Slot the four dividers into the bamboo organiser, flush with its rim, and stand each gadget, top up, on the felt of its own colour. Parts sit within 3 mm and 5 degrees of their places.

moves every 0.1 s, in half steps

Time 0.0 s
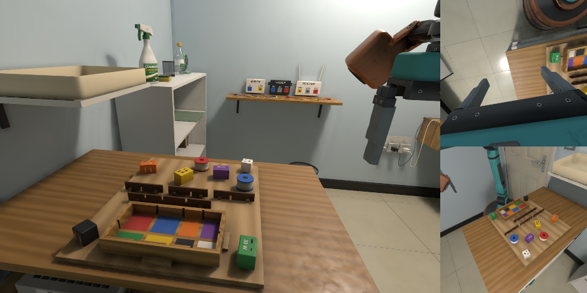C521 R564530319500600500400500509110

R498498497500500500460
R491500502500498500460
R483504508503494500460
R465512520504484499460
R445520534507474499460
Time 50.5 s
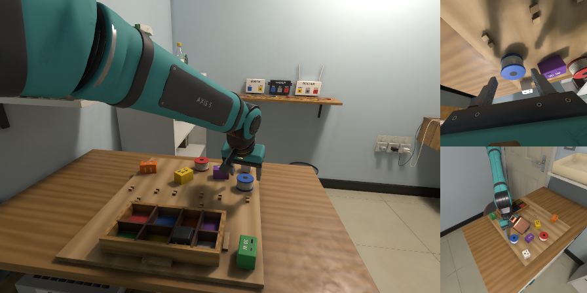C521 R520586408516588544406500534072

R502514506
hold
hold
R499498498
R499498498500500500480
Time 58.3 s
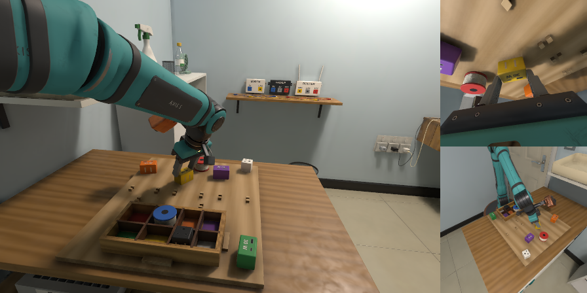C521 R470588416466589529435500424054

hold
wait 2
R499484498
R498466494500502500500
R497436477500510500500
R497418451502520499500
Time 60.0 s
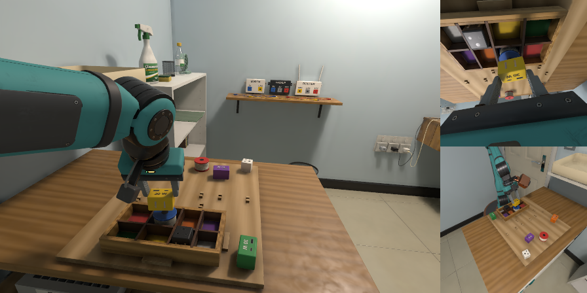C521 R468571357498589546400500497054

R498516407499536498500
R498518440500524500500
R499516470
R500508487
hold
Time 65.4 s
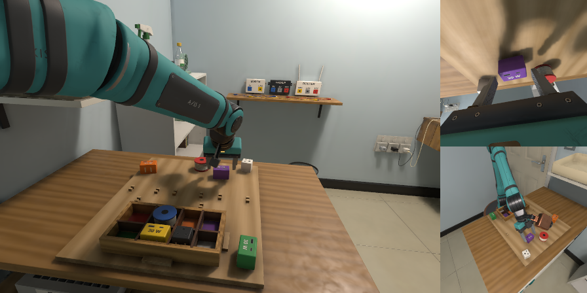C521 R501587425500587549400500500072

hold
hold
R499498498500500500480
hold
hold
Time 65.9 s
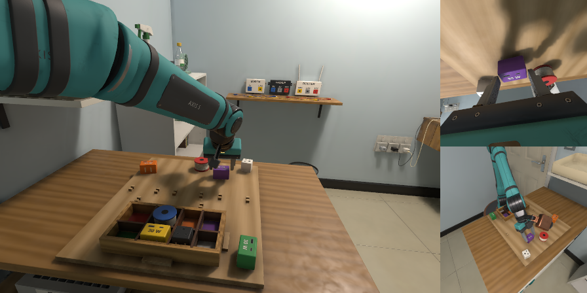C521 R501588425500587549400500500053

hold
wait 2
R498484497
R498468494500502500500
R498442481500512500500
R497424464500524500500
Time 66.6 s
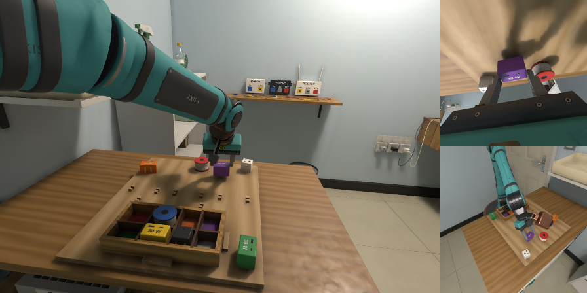C521 R501583424502587549400500504054

R495420435500544500500
R491430412500560500500
R491450395502572499500
R491466389500578497500
R492480387500580497500
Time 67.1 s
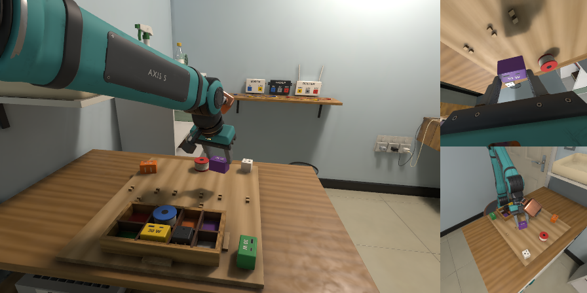C521 R500572405522587543411500546054

R492488387499582498500
R492494387500582500500
R492498384500582500500
R492498384499582498500
R492498384499582498500
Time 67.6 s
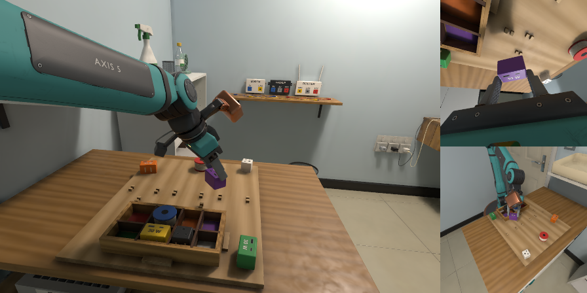C521 R498571382542587524452499587054

R492500384499582498500
R493502385499580498500
R493506395497572500500
R495510410497562500500
R495514435497546500500
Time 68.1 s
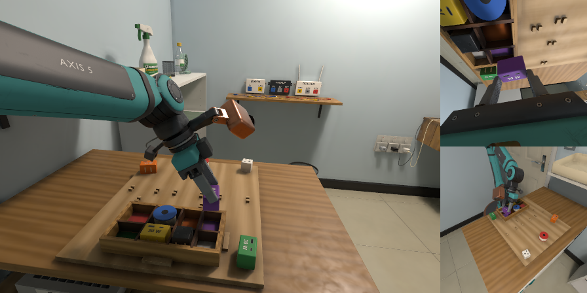C521 R497572361549587500501499600054

R496518457497530500500
R497514477498516501500
hold
hold
hold
hold
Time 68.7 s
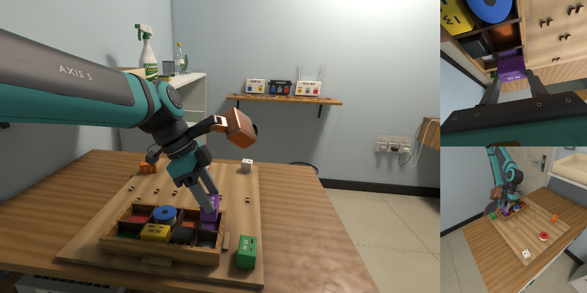C521 R497574357548587495511500599054

R500510497
R502522496
R502538496
R500546497
R499544498
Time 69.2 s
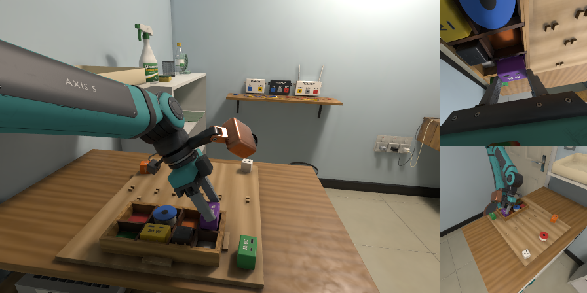C521 R497581357548587495511500599054

R499538498
R499526498
R500516500
hold
R500502497500502500503
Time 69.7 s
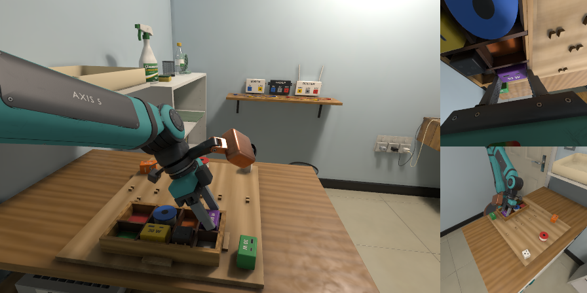C521 R497586357548587495511500599054

hold
hold
R499498498
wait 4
R499474498
R502454496
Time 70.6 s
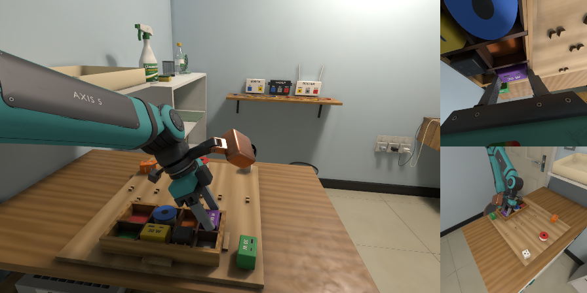C521 R497585357548587494512500599057

R510444487
R524454473501502502515
R547470450501504504500
R566484429501508507500
R575502420501508507500
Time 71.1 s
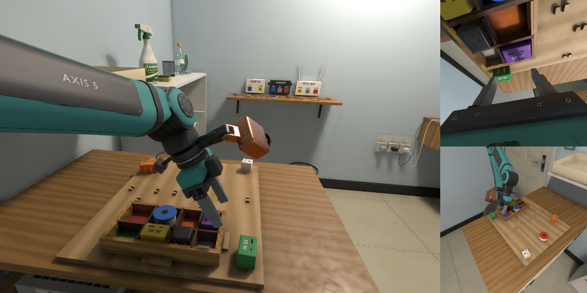C521 R504577351546589494514500599072

R570518424501508504500
R549528446500506503500
R529530466
R512520486
hold
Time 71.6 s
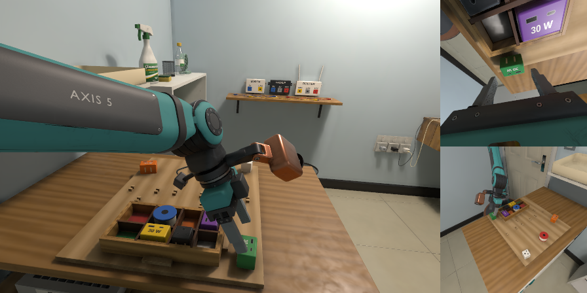C521 R514582341543590492518500598072

R500502497
hold
hold
R503506498
R508516497
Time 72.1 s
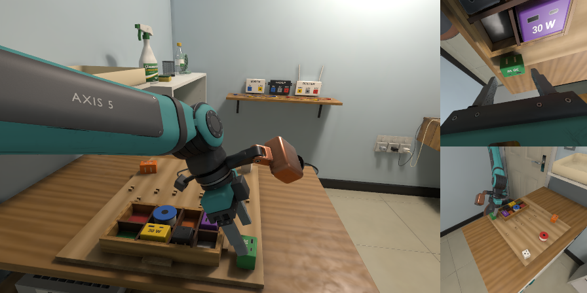C521 R514583340543590492518501598072

R512524496
R513528494
R510522497
R508514497
hold
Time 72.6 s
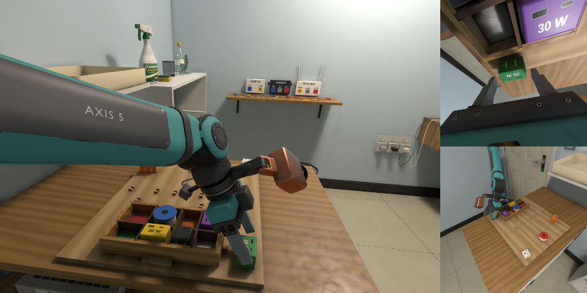C521 R516588340543590492518501598072

hold
hold
R499500498501500502480
hold
hold
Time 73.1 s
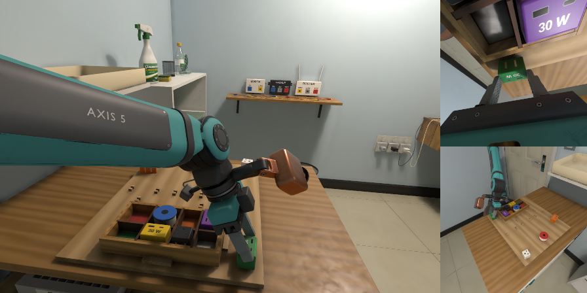C521 R516588340543590492518500598054

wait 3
R499486498
R497470500500498500500
R486446501502488499500
R467428503502476499500
R438424506500458500500
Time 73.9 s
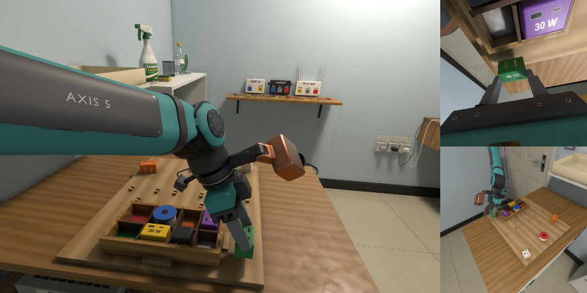C521 R514580340544590496510500600054

R415432509500442500500
R400452513500430500500
R393468513500424500500
R389482514500420500500
R389490514501420502500
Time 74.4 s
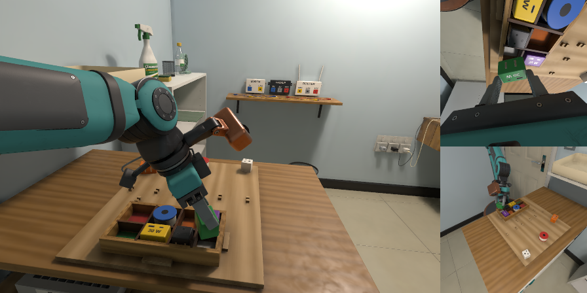C521 R493572343541590516461501592054

R389494514501420502500
R389498514501420502500
R389498514501420502500
R389500514501420502500
R390502516502420503500
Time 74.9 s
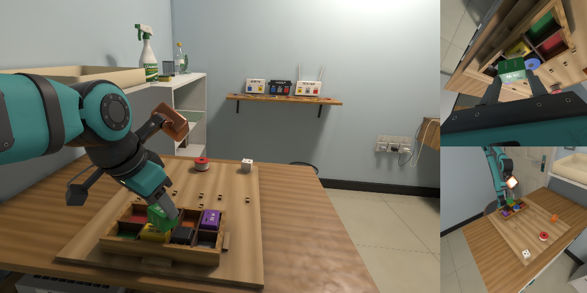C521 R471571346526590536417502556054

R392502515502422503500
R402506514502430503500
R415510512501440502500
R438516509500456503500
R458518505500470503500
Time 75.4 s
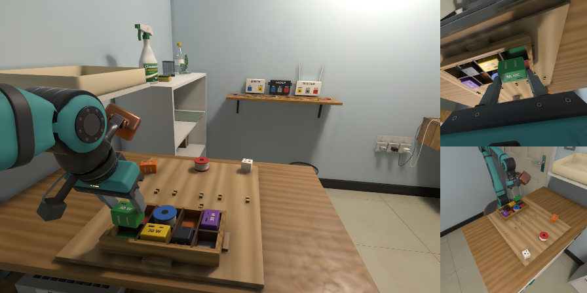C521 R453573348508590543401501516054

R477514503
hold
R497502500500498500500
hold
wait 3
R500510500
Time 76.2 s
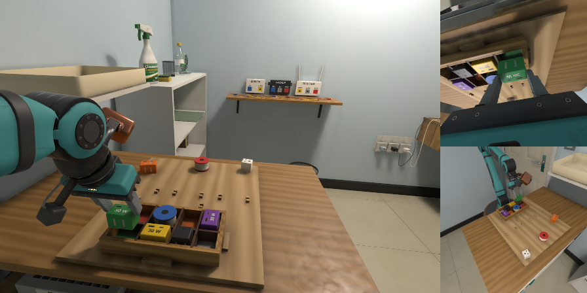C521 R451575349505590544401500511054

R499522498
R499536498
R499542498
R502542499
R502536499
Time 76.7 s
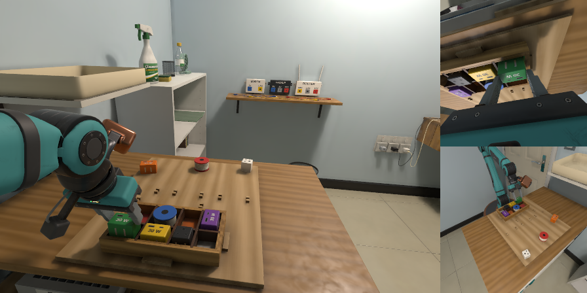C521 R451582349505590544401500511054

R502526499
R500514500
R500508500
R499502498500500500503
hold
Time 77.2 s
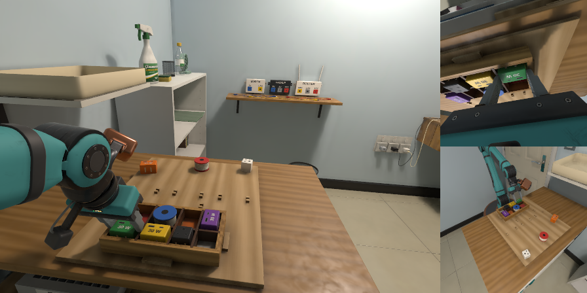C521 R451586349505590544401500511057

hold
hold
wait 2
R500476500
R502454503
R507448518
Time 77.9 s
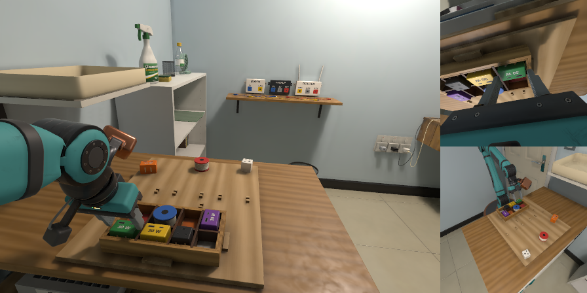C521 R451583349505590544401500511057

R516458539500500500515
R527474573501500502500
R541484606503500500500
R549490629
R554494641
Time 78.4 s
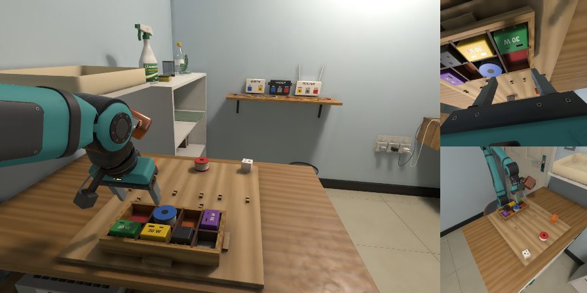C521 R456577364505590544401500511072

R555496646504498499500
R556498647
R556498647
R556498647
R555498646504500499500
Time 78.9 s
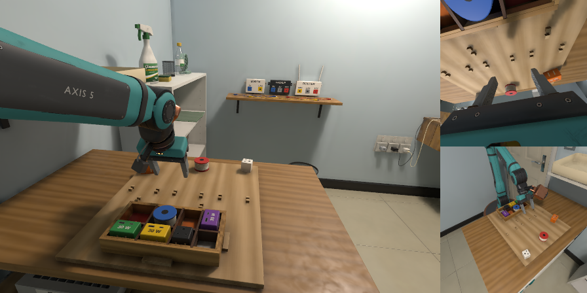C521 R468577395505589545401500510072

R555498646
R553500644504498499500
R552502643504498499500
R549510632
R544518616
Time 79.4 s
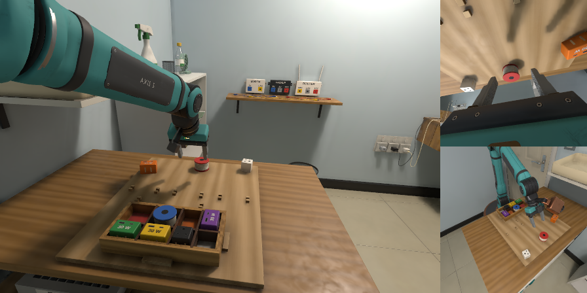C521 R479577425504588547400500509072

R532526582
R519528549
R508520519
hold
hold
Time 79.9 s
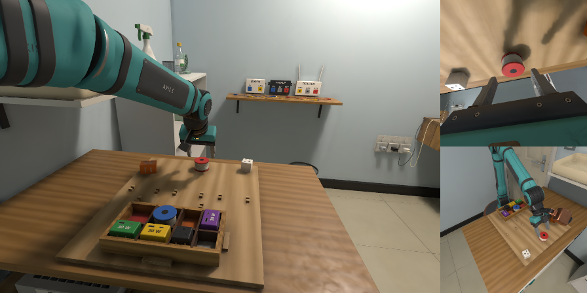C521 R483582436504588548400500509072

hold
hold
R500506503
R499516508
R500524513
R501526514
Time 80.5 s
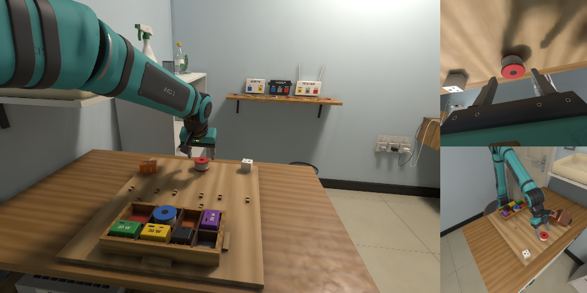C521 R483585437504588548400500509072

R502520512
R501514507
hold
hold
hold
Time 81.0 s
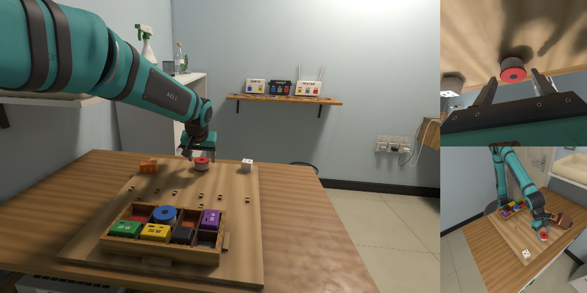C521 R483588439505588548400500509072

R499498498502500499480
hold
hold
hold
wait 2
R499484498
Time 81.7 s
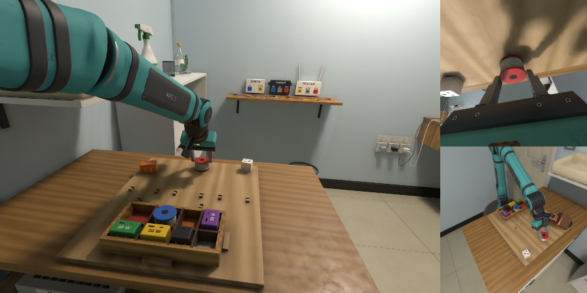C521 R483588439505587548400500509053

R496468495
R491440479
R482420458
R469416422
R455426392
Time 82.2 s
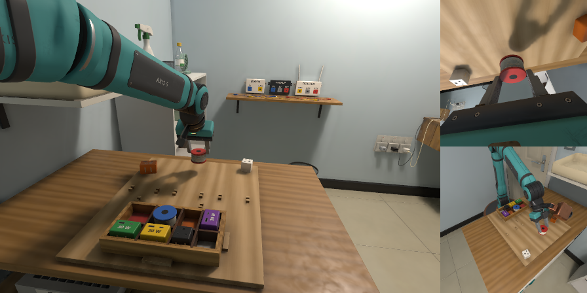C521 R480576431505587548400500509053

R445450370
R441470358
R440488354498502501500
R439494352
R439498352
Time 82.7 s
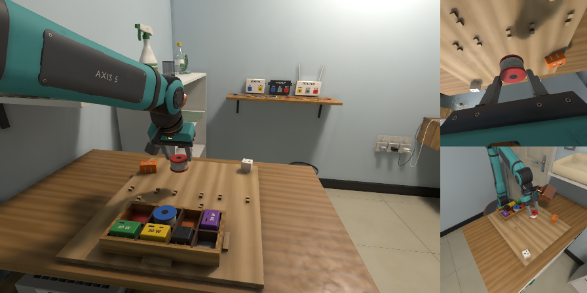C521 R468571402505587548401500510053

R439498352
R439498352
R441500355500502500500
R444504366
R453512379
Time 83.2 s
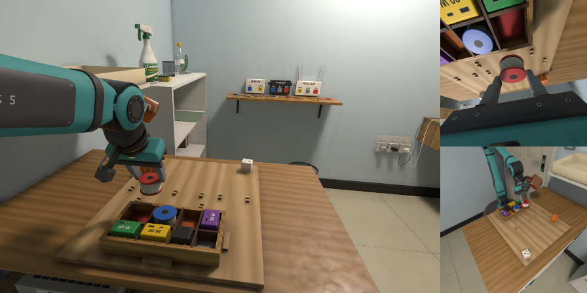C521 R456571373506587549401501511053

R465518411
R477520442
R488516472
hold
hold
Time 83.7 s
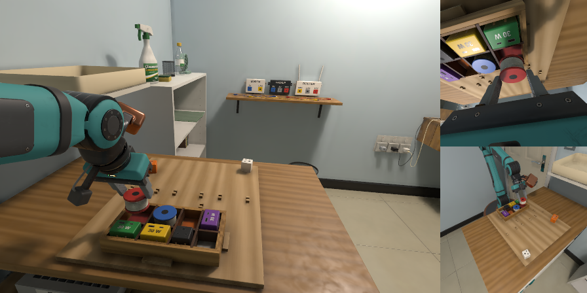C521 R452575364506587548401500511053

R500498497
hold
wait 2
R500510500
R499522498
R499536498
